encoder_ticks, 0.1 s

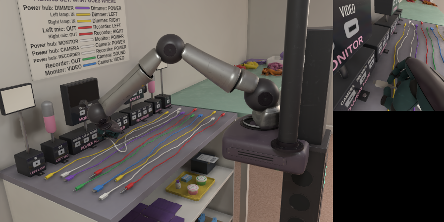R joints -28 61 2 67 123 -65 -18, 682 165 41, 50 -4 -87, -2 -100 4, 2, tips 18 34 107, 18 57 108, 7 45 63, -11 43 56, -22 42 51. Torso joints 622. Base. Camera -195 988 519, 53 -80 -30, -84 -54 -5
1725,2741,2069,2814,3446,1309,1847,2,18,34,107,18,57,108,7,45,63,-11,43,56,-22,42,51,622,0,0,2048

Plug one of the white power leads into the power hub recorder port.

1691,2655,2062,2934,3411,1351,1885,0,19,41,104,20,50,104,7,45,63,-11,43,55,-22,41,51,623,0,0,2048
